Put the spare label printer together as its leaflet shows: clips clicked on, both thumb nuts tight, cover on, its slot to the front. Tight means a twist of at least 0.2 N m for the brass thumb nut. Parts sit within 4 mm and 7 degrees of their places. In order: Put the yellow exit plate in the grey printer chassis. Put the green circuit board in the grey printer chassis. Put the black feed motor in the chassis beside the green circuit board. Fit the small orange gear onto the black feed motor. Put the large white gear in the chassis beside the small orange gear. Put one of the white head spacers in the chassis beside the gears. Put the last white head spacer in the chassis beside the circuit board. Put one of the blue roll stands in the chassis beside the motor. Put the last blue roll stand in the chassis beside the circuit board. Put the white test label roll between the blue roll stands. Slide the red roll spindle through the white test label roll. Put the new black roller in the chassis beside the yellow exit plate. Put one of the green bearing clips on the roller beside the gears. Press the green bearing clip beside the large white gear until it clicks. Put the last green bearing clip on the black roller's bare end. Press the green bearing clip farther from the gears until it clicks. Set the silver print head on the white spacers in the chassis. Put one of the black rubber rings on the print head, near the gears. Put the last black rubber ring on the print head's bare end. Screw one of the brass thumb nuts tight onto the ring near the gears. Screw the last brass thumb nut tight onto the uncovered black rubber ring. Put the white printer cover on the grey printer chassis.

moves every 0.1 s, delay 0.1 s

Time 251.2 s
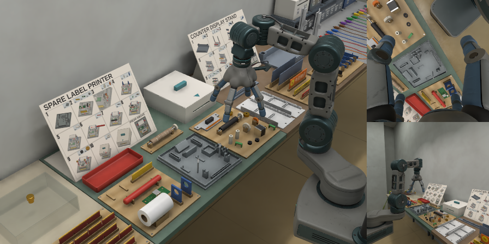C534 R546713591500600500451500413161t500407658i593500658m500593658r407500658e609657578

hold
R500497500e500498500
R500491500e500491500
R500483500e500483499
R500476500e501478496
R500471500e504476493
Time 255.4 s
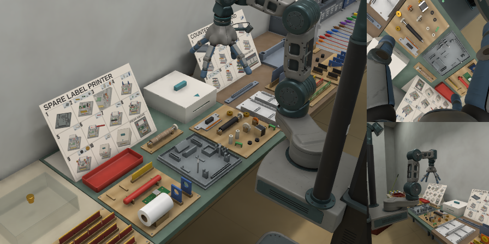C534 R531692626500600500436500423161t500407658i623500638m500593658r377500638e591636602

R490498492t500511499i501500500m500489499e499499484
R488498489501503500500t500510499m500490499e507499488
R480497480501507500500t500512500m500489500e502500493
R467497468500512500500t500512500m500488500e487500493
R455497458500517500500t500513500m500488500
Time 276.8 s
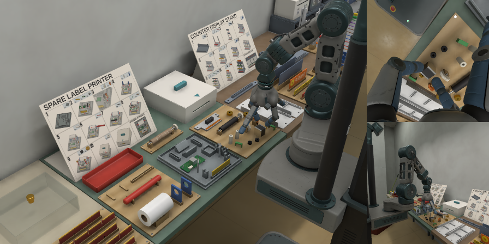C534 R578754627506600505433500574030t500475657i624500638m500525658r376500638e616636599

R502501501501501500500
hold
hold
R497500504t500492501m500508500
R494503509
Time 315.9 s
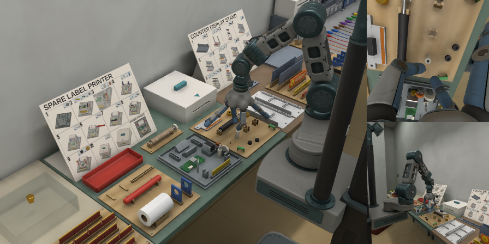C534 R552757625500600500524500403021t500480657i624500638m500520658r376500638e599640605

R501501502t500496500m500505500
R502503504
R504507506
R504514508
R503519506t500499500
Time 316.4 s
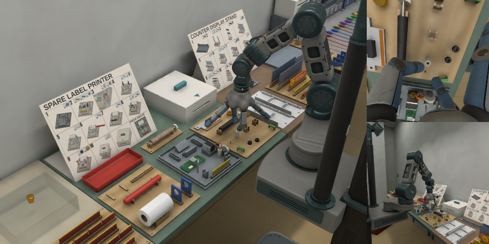C534 R553758626500600500524500403029t500476657i624500638m500524658r376500638e599641606

R502521503
R501517501
R500510500
R500505500
hold
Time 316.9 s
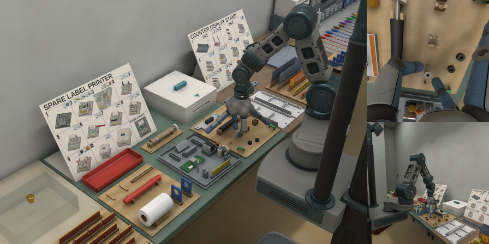C534 R554767628500600500524500403030t500475657i624500638m500525658r376500638e593644610

R500500500
hold
hold
Rt500512500m500488500
hold
Rt500504499m500496499
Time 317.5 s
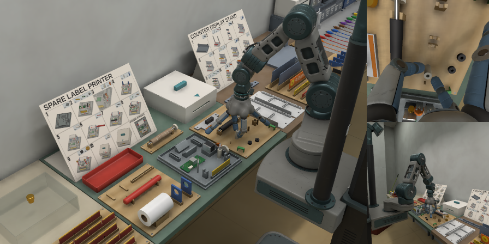C534 R554767628500600500524500403019t500482658i624500638m500519658r376500638e593644610

Rt500504498i499500501m500493497r501500501
Rt500508496i496500504m500486493r504500504
Rt500512494i493500506m500481490r507500506
R500499500i493500506r507500506
R500496500i493500505r507500505
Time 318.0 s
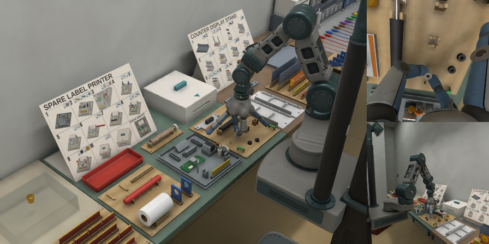C534 R554767628500600500524500403010t500486657i619500642m500514657r381500642e593644610

R500491500i493500505r507500505
R500485500i493500505r507500505
R496476495500502500500i493500505r507500505
R489464486500503500500i493500505r507500505
R480462474500505500500i494500504r506500504
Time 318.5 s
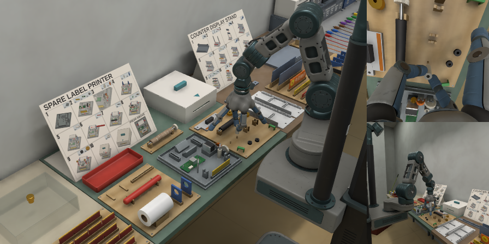C534 R553759626500600500522500403010t500486656i609500650m500514657r391500650e597641607

R471470462500506500500i497500501r503500502
R464482455499507499500i500500499
R461491451499508499500i499500500
R461497450499509500500i495500503r499500499
R462499450500508500500i493500504
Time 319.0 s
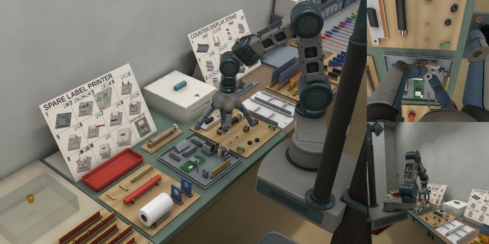C534 R536747605500600500510500400010t500486656i604500652m500514657r395500653e595638601

R462500450500508500500i495500502r501500500e467509486
R462500450499507500500i498500501r503500501
R466501453499506501500i498500500r504500502
R469503460499504501500r505500502
R478504472r505500502
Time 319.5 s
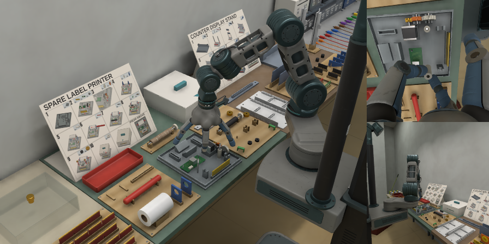C534 R517748579500600500497500400010t500486656i598500656m500514657r398500654e577642594

R490505487499501500500
R498505498
hold
R501500501500500501500
R500500500
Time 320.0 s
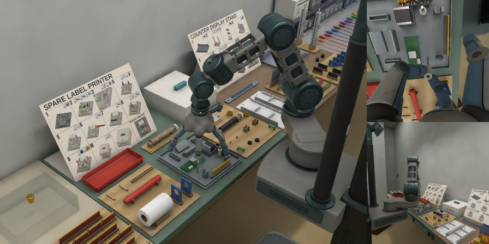C534 R513750574500600500495500400010t500486656i597500655m500514657r402500655e570644591

hold
hold
R500500501
R501501501
R501503501
R500504500
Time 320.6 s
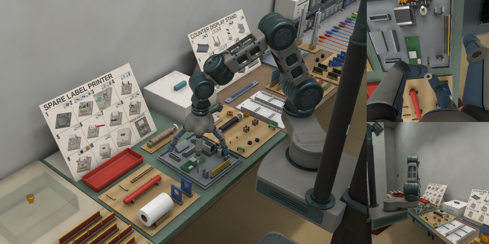C534 R513750575500600500495500400010t500486656i597500655m500514657r402500655e571644591

R500505500
R500505500
R500504500
R500504500
R500505500
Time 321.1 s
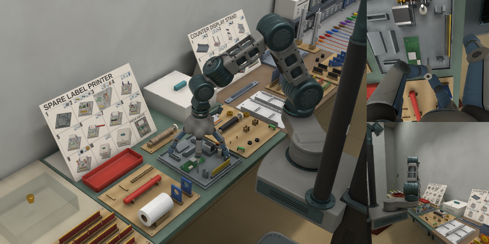C534 R513752574500600500495500400010t500486656i597500655m500514657r402500655e570645591

R500504500
hold
hold
hold
R500504500
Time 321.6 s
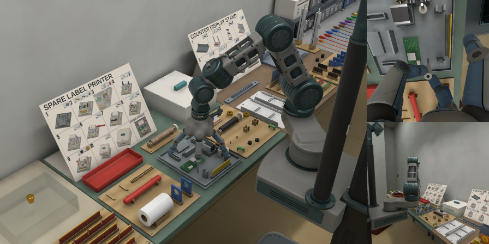C534 R513754574500600500495500400010t500486656i597500655m500514657r402500655e569645590

R500509500
R500515500
R500521500
R500524500
R500523500
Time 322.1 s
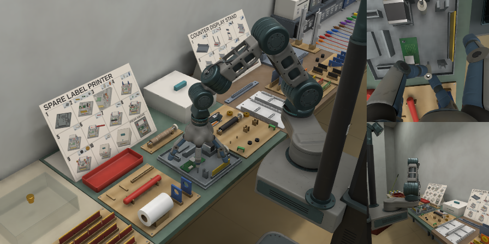C534 R513761574500600500495500400010t500486656i597500655m500514657r402500655e566647589

R500517501
R501510501
R500504500
R500501500
hold
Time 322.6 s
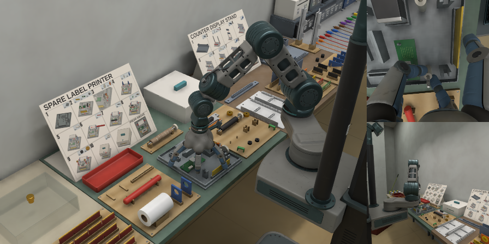C534 R513767574500600500495500400010t500486656i597500655m500514657r402500655e561650588

hold
Rt500505498m500491496
Rt500501500m500501500
Rt500498500m500502500
Rt500497500m500503500
hold
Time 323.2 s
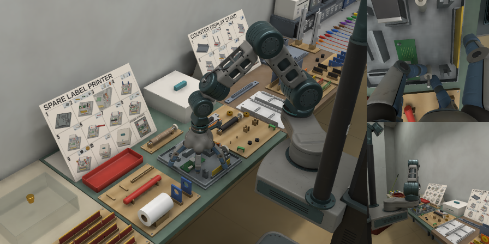C534 R513767575500600500495500400014t500484657i597500655m500517657r402500655e561650588

Ri502500499m500502500r498500499
Rt500499500i513500493r488500494
Rt500498500i516500491m500502500r482500489
R500495500500501500500i519500488r485500491
R500485500i512500492r487500491
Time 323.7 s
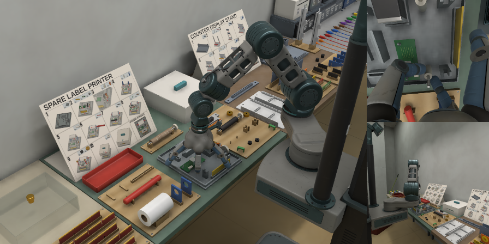C534 R513767575500600500495500400019t500481657i610500649m500519657r389500648e561650588

R498471495500509499500i508500494r491500493
R493457487499523498500i506500495r493500494
R485459473498534496500i505500496
R477474459498539495500i504500497r497500497
R476491457499534496500e475512483
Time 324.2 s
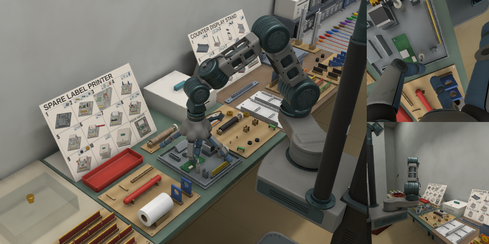C534 R509750567502600497459499409021t500481657i623500639m500520657r377500639e565646589

R481500466499523497500i501500499
R491502480499512499500
R495501492
hold
R500500500
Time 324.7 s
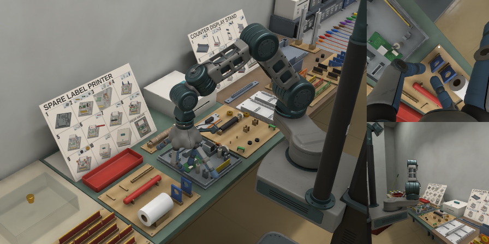C534 R502750554505600496434500425021t500481657i624500638m500520657r376500638e557650583

hold
R500500497t500499500
R501500493
R501504488
R501511483500499499500
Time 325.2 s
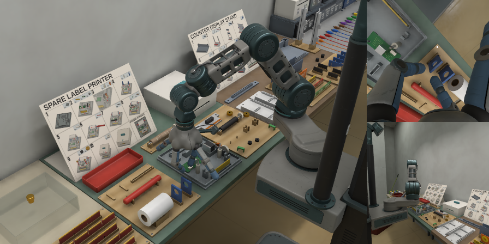C534 R502750552505600495434500424021t500480657i624500638m500520657r376500638e556650582

R500517484
R500523491
R501521498
R501514500
R500506500
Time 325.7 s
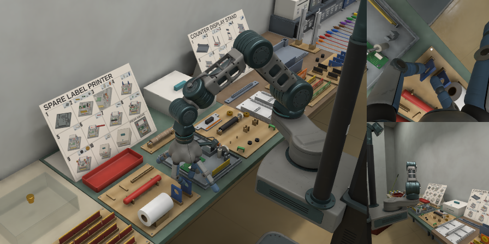C534 R502759547506600496435501424022t500480657i624500638m500520657r376500638e552653578

hold
R500500500
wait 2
Rt500504500m500495500
hold
Rm500495500
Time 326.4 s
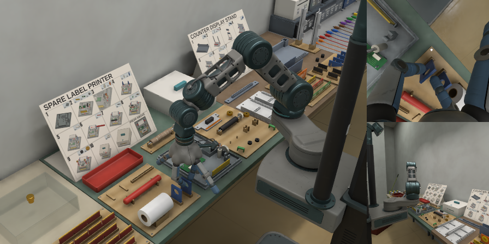C534 R502760547506600496435500424015t500482657i624500638m500517657r376500638e551654578

Rt500504500m500495500
Rm500495500
Rt500504500m500495500
Rt500504500m500495500
Rt500504500m500495500
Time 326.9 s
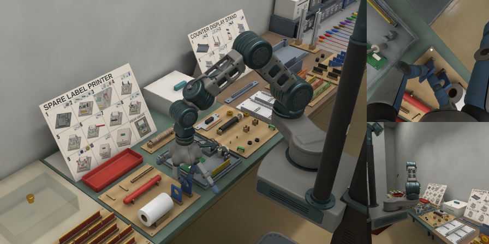C534 R502760547506600496435500424005t500487657i624500638m500511658r376500638e551654578

Rt500502499m500495498r500500501
Rt500507496i495500504m500487492r503500503
Rt500512492i493500506m500480486r507500506
Rt500513491i493500506m500479485
R500498500t500514492i493500505m500479486r507500505
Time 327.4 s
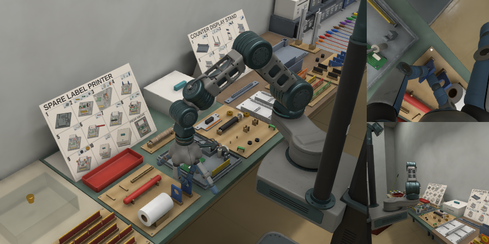C534 R502760547506600496435500424000t500489656i619500642m500508657r380500642e551654578

R500496500i493500505r507500505
R500490500i493500505r507500505
R500483501i493500505r507500505
R501472509i493500505r507500505
R503460523i493500504r507500504
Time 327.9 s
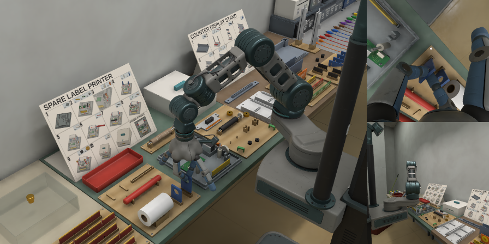C534 R502755548505600495435500424000t500489656i609500650m500508657r390500649e553652578

R506460540499501500500i493500504r507500504
R509471556r508500504
R510484565500501500500i495500502r507500504
R511493568500501500500
R511498568i497500501
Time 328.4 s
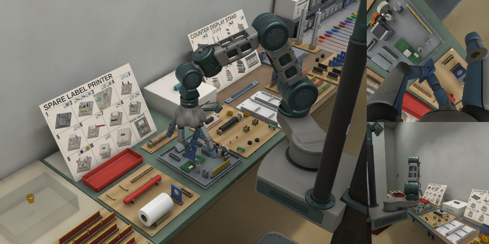C534 R506740573504600494434499425000t500489656i600500655m500508657r401500655e565645591

R511500569500501500500
R510505568e512505523
R510512567500501500500
R509523556
R506534539
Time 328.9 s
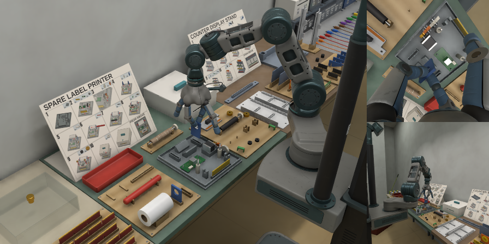C534 R512743609504600493433498426000t500489656i598500655m500508657r402500656e573645604

R503534521501501500500
R501522508
R500509501
R500503499
hold
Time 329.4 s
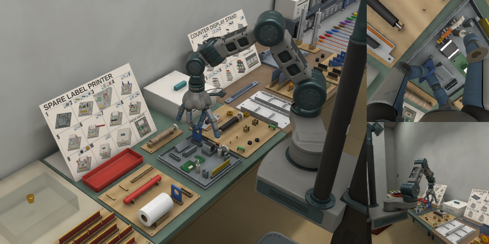C534 R513755617504600493433498426000t500489656i598500655m500508657r402500656e569650609

hold
hold
R499500499
R498500498501500500500
R498502498502501499500
R499504498
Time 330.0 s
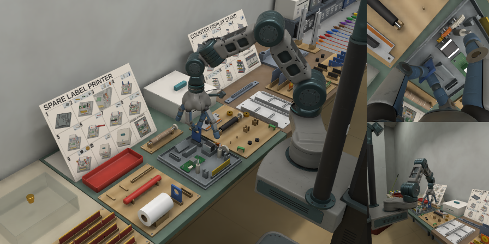C534 R513755617504600494432499426000t500489656i598500655m500508657r402500656e569650609

R500505499500500500500
R501505500
R501505501
R500500500
hold
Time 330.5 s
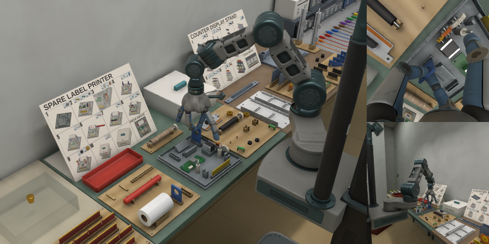C534 R513756616505600495432499426000t500489656i598500655m500508656r402500656e568650608

R500500500
hold
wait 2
R500499500
R500498500
R500497500
